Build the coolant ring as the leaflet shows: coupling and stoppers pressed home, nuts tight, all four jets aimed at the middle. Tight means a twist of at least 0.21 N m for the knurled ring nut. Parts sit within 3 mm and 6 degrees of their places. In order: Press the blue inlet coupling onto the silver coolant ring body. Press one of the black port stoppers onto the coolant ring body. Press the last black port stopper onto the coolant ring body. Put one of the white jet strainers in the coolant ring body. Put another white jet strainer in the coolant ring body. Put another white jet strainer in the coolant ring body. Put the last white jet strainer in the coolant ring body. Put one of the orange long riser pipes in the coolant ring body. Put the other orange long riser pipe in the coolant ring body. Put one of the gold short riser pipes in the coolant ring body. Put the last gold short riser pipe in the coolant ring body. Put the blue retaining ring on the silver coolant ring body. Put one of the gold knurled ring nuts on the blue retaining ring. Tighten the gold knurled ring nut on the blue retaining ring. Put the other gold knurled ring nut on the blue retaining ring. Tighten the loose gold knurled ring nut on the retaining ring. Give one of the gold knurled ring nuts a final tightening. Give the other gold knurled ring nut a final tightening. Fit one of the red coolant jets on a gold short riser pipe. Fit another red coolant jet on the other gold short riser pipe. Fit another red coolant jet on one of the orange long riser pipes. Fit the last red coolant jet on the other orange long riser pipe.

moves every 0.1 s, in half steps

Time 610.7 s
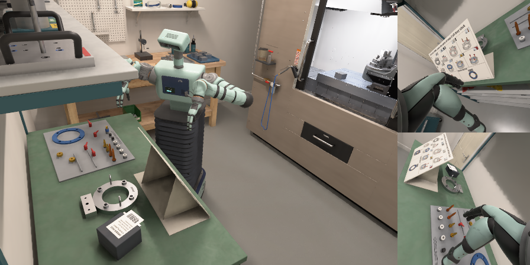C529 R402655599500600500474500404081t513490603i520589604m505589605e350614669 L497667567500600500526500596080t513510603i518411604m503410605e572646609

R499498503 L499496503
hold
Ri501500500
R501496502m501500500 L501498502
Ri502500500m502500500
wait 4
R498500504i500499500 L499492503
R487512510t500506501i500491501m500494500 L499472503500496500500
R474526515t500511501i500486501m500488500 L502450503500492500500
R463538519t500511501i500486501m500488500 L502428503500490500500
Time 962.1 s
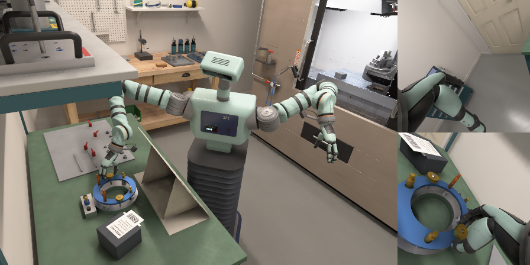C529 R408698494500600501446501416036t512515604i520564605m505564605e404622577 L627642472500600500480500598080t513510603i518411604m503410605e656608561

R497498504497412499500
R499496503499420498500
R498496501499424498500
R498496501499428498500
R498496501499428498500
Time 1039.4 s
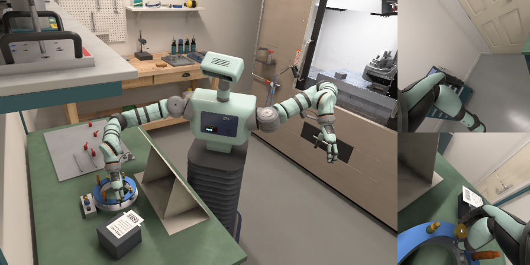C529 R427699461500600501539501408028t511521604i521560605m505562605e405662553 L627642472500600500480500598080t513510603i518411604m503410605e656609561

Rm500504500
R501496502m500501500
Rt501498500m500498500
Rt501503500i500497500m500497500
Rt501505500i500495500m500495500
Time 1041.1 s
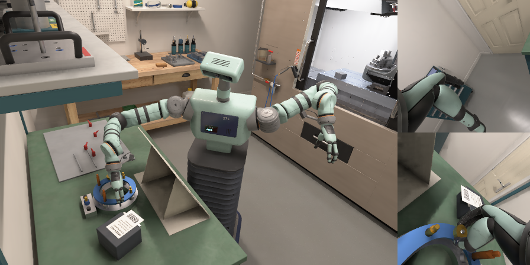C529 R427699460500600500522500403022t509523604i521555605m506559605e405661554 L628642472500600500480500598080t513510603i518411604m503410605e656609561

R499496503500560500500t505524492i497488496m499486495
R498496501500538500500t508524491i497488496m499485494
Rt510524491
Rt509524491
hold
hold
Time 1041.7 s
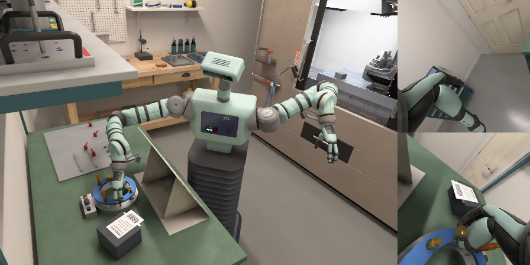C529 R428699460500600500501500400020t511523604i520553605m506559605e404659554 L628642471500600500480500598080t513510603i518411604m503410605e656609561

hold
hold
hold
hold
R496498502500500500500
hold
R496498502t508524491
hold
R499498503500500500500
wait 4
R499498503500500500500
hold
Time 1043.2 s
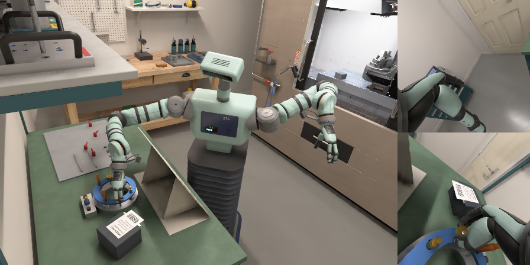C529 R428699460500600500502500400020t512524604i520553605m506559605e404659554 L628642471500600500480500598080t513510603i518411604m503410605e656609561

hold
hold
R495496503t505515495i499494498m499490496
R490496503500498500500t501503500i500499500m500498500
R490496503500488500500t500499500i500501500m500501500
R490498503500472500500t500499500i499501500m500501500
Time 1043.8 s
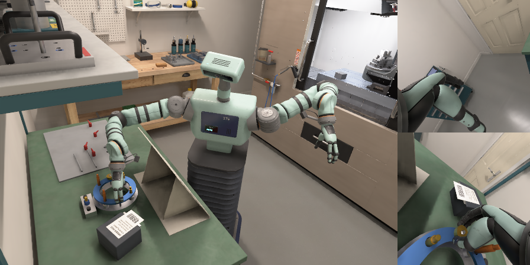C529 R428699460500600501510500401024t513522604i521555605m506561606e404659554 L628642471500600500480500598080t513510603i518411604m503410605e656609561

R490498503501444502500t500498500i499501500m500502500
R492498502498426501500t499498500i499501500m500502500
R496498500497448499500t499493500i499505500m500506500
R498498501499480498500t500494500i499506499m500504499
R501496502500496500500i499506499m500501499
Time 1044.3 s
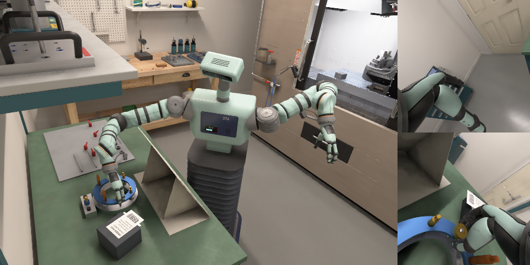C529 R426699460500600500549500413036t512516604i520562605m506566605e405661552 L627642471500600500480500598080t513510603i518411604m503410605e656609561

hold
Rt500504500i500498500m500497500
R504498503t500505500m500495500
R504498503i500496500
Rt500504500i500496500m500495500
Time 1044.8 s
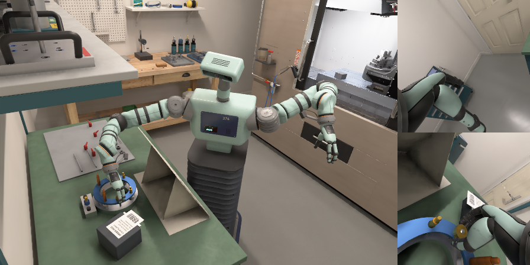C529 R427699461500600500548500412029t513520604i520561605m506561605e405661552 L627642471500600500480500598080t513510603i518411604m503410605e656609561

R501496502500504500500t500503500i500496500m500495500
R501496502500526500500t500503500m500501500
R502496504500552500500t500499500i500497500m500501500
R502496504500562500500i500499501
R501496502500558500500t501509498i500497499m499493498
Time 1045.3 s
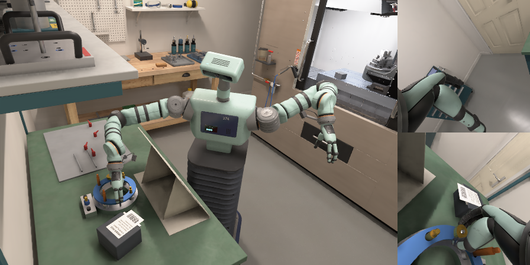C529 R427699461500600500513500401027t512520604i520559606m506561605e404658554 L628642472500600500480500598080t513510603i518411604m503410605e656609561

R498498501500536500500t502519495i499492498m499488497
R499498503500514500500t503526491i498487496m499485495
Ri498489497
Rt503525491i498488497m499485495
Rt503524491
hold
Rm500485494
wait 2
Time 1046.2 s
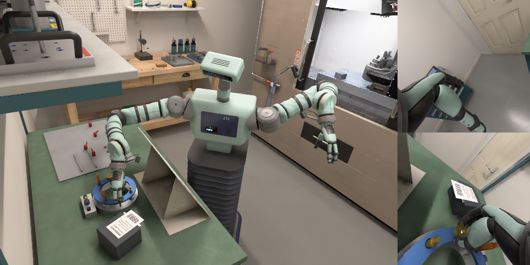C529 R428699460500600500501500400022t512524604i520557605m505559605e404657554 L628642471500600500480500598080t513510603i518411604m503410605e656609561

R498498501500496500500t503520493i499491497m500488496
R499498503500492500500t501508498i500496499m500495499
R497498504500484500500t499500500i500501500m500501500
R499498503500472500500t499499500i500501500
R499498503500454500500t499498500i499501500m500502500
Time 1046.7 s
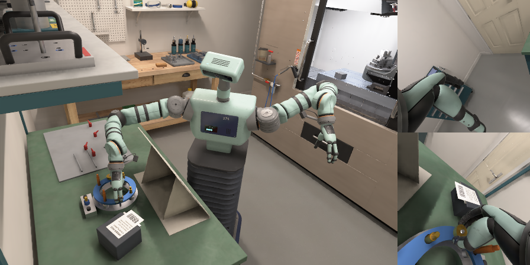C529 R427699461500600500515500401025t513522604i520559605m505560606e404658554 L628642471500600500480500598080t513510603i518411604m503410605e656609561

R499498503500436500500t499498500i500502500m500502500
R498498501499428498500t499494500i500504500m500505500e514526475
R498498501499426498500t500493500i500505500m500505500
R499498503500428500500t500495500i500503500m500502500
R501496502500432500500m500499500
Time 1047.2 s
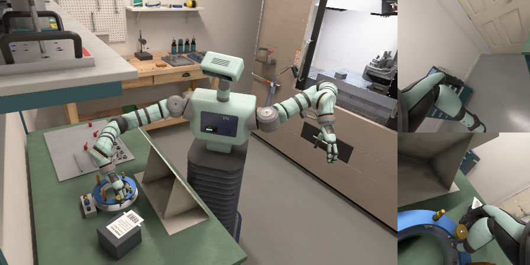C529 R427699461500600500572500431037t512515604i520563605m505566606e408663547 L627642471500600500480500598080t513510603i518411604m503410605e656609561

R503496501498458501500
hold
R499496503501498502500
hold
hold
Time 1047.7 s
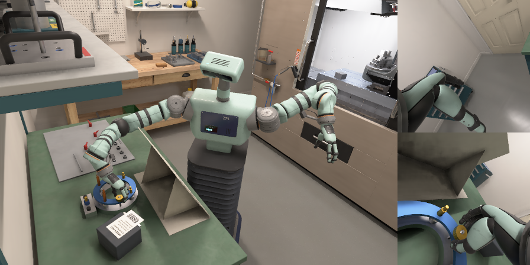C529 R427699461500600500584500446036t512515604i520564605m505564606e410663543 L627642472500600500480500598080t513510603i518411604m503410605e656609561

Rt501503500i500497500m500496500
Rt501505500i500495500m500494500
Ri500495500
Rt500505500i500495500m500494500
Rt500504500i500495500m500499499
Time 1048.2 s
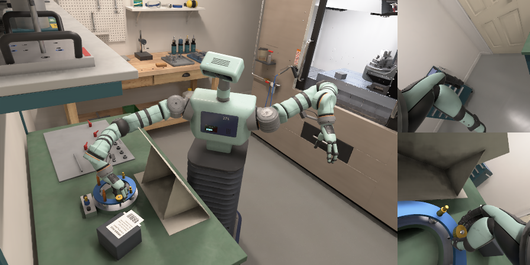C529 R427699460500600500584500446026t513520605i520558605m505559606e410663543 L628642471500600500480500598080t513510603i518411604m503410605e656609561

Rt500499500i500495500
R499498503500506500500t500501500i500499500m500498499
R499498503500536500500t501511497i499495498m500492498
R499498503500566500500t502519495i499492498m500489497
R500498504500580500500t502523493i498489497m499488496
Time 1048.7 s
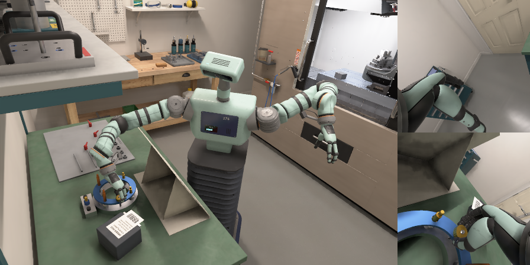C529 R427699461500600501561501421022t511522604i521555605m506558606e407662548 L628642472500600500480500598080t513510603i518411604m503410605e656609561

R499496503500576500500t504524492i498489496m499487495
R498496501497548499500t505525491i498489496m499484494
Rt508524491m499483493
hold
Rt510525491
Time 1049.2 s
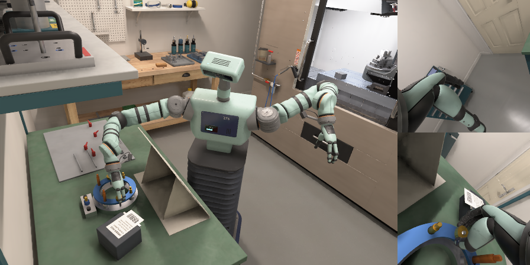C529 R428699461500600500537500407021t508523604i521553605m506559606e405659553 L628642471500600500480500598080t513510603i518411604m503410605e656609561

hold
hold
Rt510525490
hold
hold
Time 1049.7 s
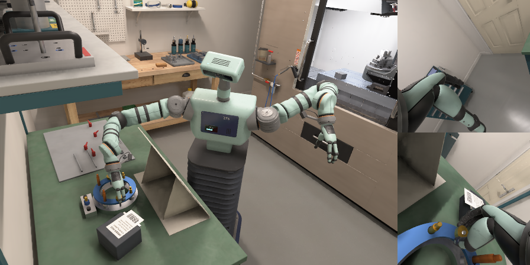C529 R428699461500600500537500407020t510523604i521553605m506559606e405659553 L628642472500600500480500598080t513510603i518411604m503410605e656609561

R498498501500500500500t511525491
hold
hold
Rt506525490i497489497m498481493
Rt500522491m499481493
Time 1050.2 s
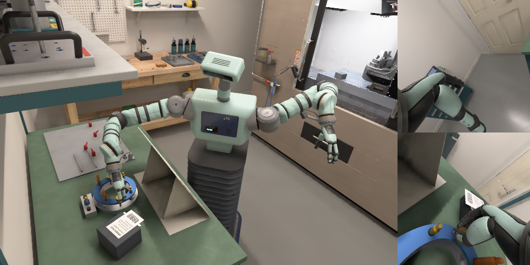C529 R429699460501600500537500407003t523537600i519549604m504556605e405659553 L628642471500600500480500598080t513510603i518411604m503410605e656609561

Rt494516493i498491497m499484494
Rt493508497i499491497m500485494
Rt493508497m499485494
Rt494507497m500485494
R488496507t495498501i499498499m500491497
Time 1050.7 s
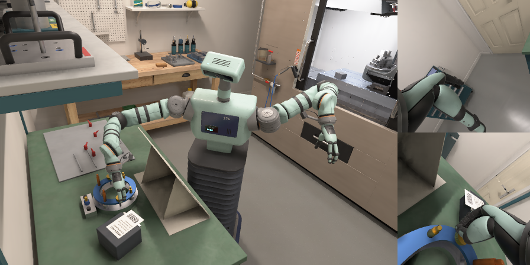C529 R429699460501600500537500407000t523542599i519548604m505554606e405659553 L628642471500600500480500598080t513510603i518411604m503410605e656609561

R485496506501496502500t492483505i500509501m501502499
R484496504501484502500t491474506i501515501m500509500
R484498504500470500500t490470506i501515501m500509499
R484500504500454500500t489467505m500508500
R484502504501438502500t487464504i500503500m500503500
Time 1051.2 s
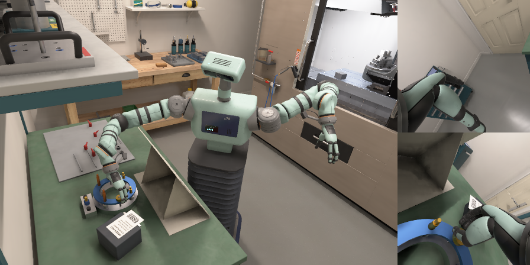C529 R428698460500600500562500421021t524531601i520564605m505564605e406661550 L628642472500600500480500598080t513510603i518411604m503410605e656609561

R484504504501432502500t484462503
R491504500499436498500t484479499
R500496500499462498500t497503500
Rt502512501
R505494504t505513501
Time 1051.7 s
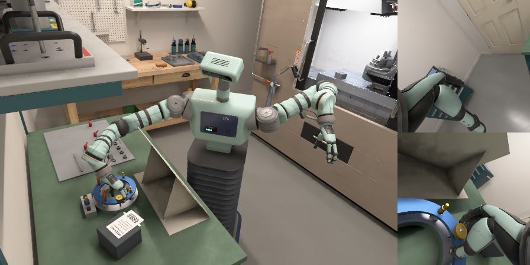C529 R426699460501600500586500448042t510509604i520564605m505564605e410663542 L627642471500600500480500598080t513510603i518411604m503410605e655609561

hold
hold
Ri500497500m500496500
Rt500504500i500495500m500495500
Ri500495500m500495500
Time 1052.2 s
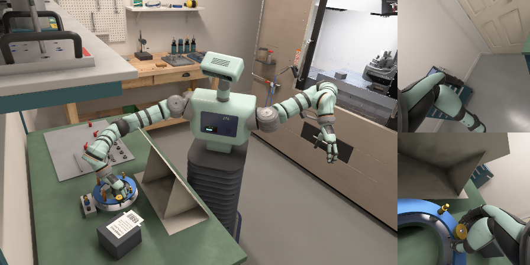C529 R426699460500600500586500448032t512516604i520560605m505560605e410663542 L627642471500600500480500598080t513510603i518411604m503410605e656609561

Rt500504500i500495500m500495500
Rt500504500i500495500m500495500
Rt500504500i500499500m500499500
Rt500504500i500501500
Rt500501500i500497499m500498499
Rt501512497i499491498m500491497
Rt502523493i498485496m499485495
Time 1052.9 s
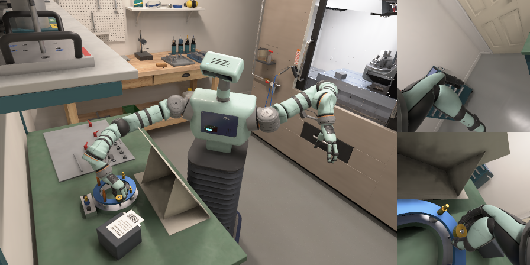C529 R427699460500600500586500448025t513521604i521557605m505558606e410662542 L627642471500600500480500598080t513510603i518411604m503410605e656609561

R499498503500508500500t503529489i497483495m499483493
R499498503501540502500t503528489
R499498503501572502500t504529488i497484494m500484493
R497498504498584501500
R497496504497578499500t506529488
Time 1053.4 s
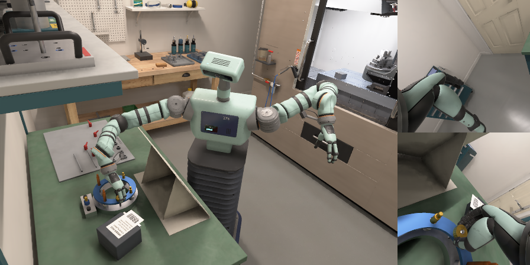C529 R427699460499600501555501416022t510522604i520555605m505557605e406660550 L628642472500600500480500598080t513510603i518411604m503410605e656609561

R499496503499548498500m499483493
hold
hold
Rt511529488i498484495
hold
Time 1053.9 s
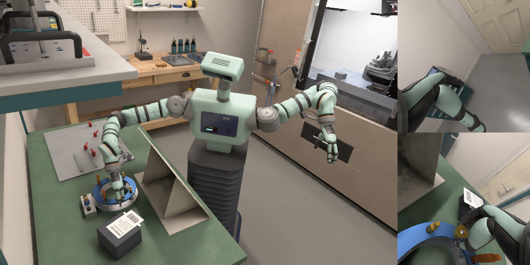C529 R427699460500600500536500407022t508522604i520555605m505557606e405658553 L628642471500600500480500598080t513510603i518411604m503410605e656609561

hold
hold
hold
hold
R495498503500546500500
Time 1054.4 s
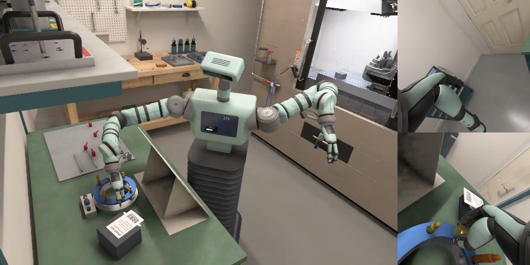C529 R427699460500600501532501405021t513523604i521554605m505557606e405658553 L628642471500600500480500598080t513510603i518411604m503410605e656609561

R496498502500582500500
R496496502498558501500
R495496503498522501500m499481492
hold
hold
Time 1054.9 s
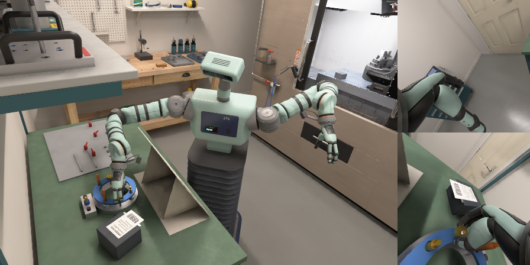C529 R428699460501600500498500400021t512523604i521553605m505558606e404656554 L628642471500600500480500598080t513510603i518411604m503410605e656609561

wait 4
Rt508528488m499481491
R499498503500500500500
hold
hold
hold
R501496502500500500500
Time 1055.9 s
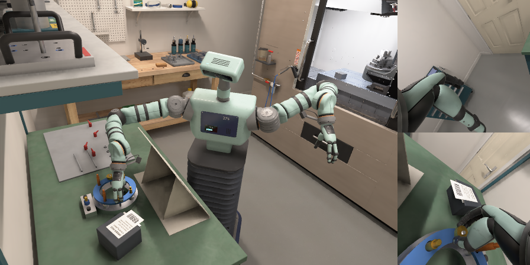C529 R428699460501600500499500400020t512523604i521553605m506558606e404656554 L628642471500600500480500598080t513510603i518411604m503410605e656609561

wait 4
Rt504515496i498494498m499490497
Rt501500500i500500501m500499500
Rt500499500i500501500m500501500
R499498503t501499500i500501500m500502500
Rt501499499i500502499m500502499
Rt501498500i500502500m500502500
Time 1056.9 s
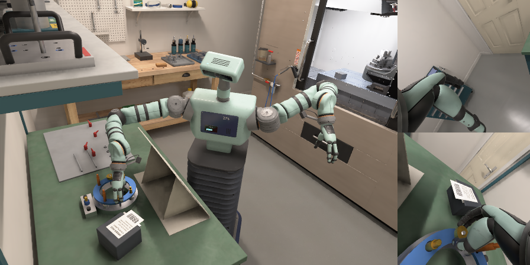C529 R428699460501600500499500400026t512519604i521555605m505560606e404656554 L628642472500600500480500598080t513510603i518411604m503410605e656609561

Rt501492500i500511500m500507500
Ri499511500m500507500
Rt500495500i499508499m500504499
Ri499503499
Ri500501500
hold
hold
Ri500499500
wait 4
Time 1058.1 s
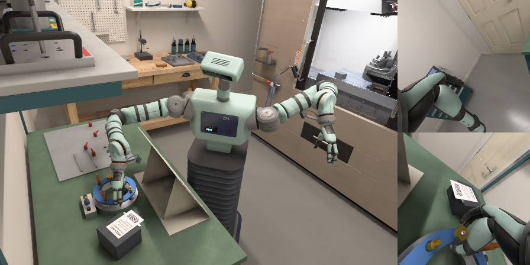C529 R428699460501600500499500400041t512513604i520566605m505566605e404656554 L627642471500600500480500598080t513510603i518411604m503410605e656609561

R496476505501504502500t500497500i500503500m500503500
R490456510501502502500
R481452528500490500500
R471460547500478500500
R464474560500470500500
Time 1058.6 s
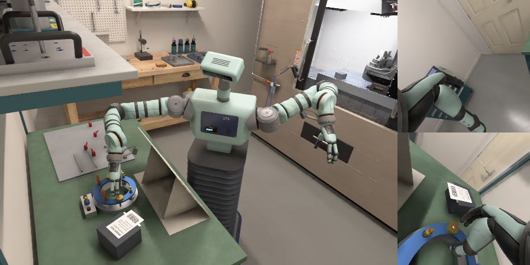C529 R424690466500600500506500400046t512510604i520568605m505569605e402649560 L628642471500600500480500598080t513510603i518411604m503410605e656609561

R461486566502466499500
R461492566502464499500
R460496565500464500500
R462498564500464500500
R465498562502468499500
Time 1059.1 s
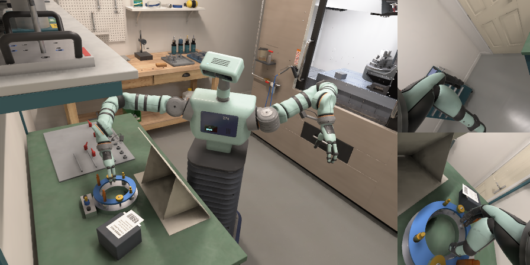C529 R413689483499600500538500408046t512510604i520568605m505569605e401640577 L627642472500600500480500598080t513510603i518411604m503410605e656609561

R469500556502478499500
R475504546500488500500
R483510532
R490514519
R494508510
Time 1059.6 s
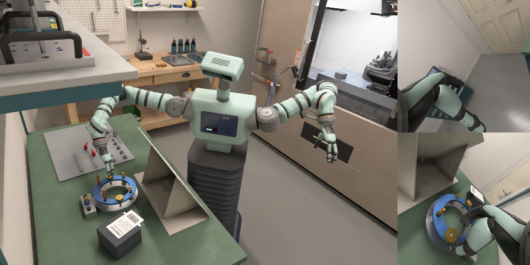C529 R407692494499600500548500412046t512510604i520568605m505569605e402633583 L627642472500600500480500598080t513510603i518411604m503410605e656609561

hold
hold
hold
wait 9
R505514502t500502500i500499500m500499500
R510528501500498500500t501509500i500496500m500496500
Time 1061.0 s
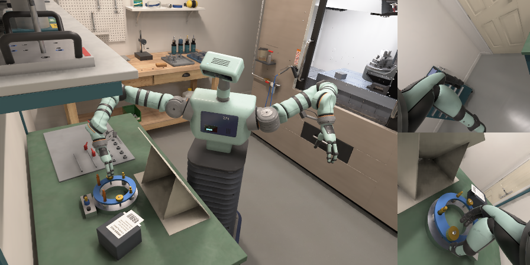C529 R407694494499600500548501412046t512510604i520568605m505569605e402634583 L627642472500600500480500598080t513510603i518411604m503410605e656609561

R507528501t500503500i500498500m500498500
R503522501500498500500t500506500i500497500m500498500
R501512502500498500500t501515497i499492499m500493498
Rt500502500i500499500m500499500
Rt500496501
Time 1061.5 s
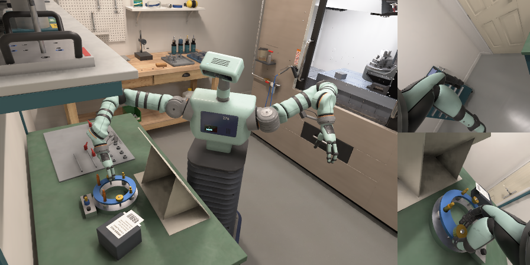C529 R408699494500600500550501413028t513521603i519561605m505562604e401638583 L627642472500600500480500598080t513510603i518411604m503410605e656609561

Rt499492501m500502501
Rt500494501
Rt500498500
Rt500506500i500496500m500496500
Rt500506500
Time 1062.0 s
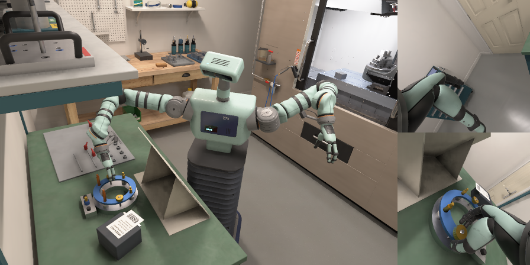C529 R408699494500600500549500413034t513516605i520563605m505563605e401638583 L627642471500600500480500598080t513510603i518411604m503410605e656609561

Ri500496500m500496500
Rt500505500i500496500m500496500
Rt500504500i500496500m500496500
Rt500505500i500496500m500496500
Rt500499500i500496500m500501500
Rt500506498i500498499m500498499
Rt501518494i499493498m500492497
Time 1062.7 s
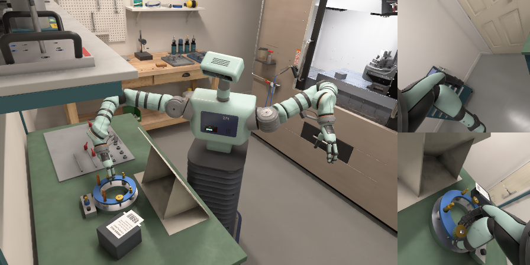C529 R408699494500600500549501413025t513521605i520557605m505559605e401638583 L627642471500600500480500598080t513510603i518411604m503410605e656609561

Rt503529489i498488496m499486495
R501496502500512500500t503526491m499487496
R501496502500534500500t502525491
R501496502500548500500t503526490m500487495
R499496503500552500500t504529488i498487496m500485494
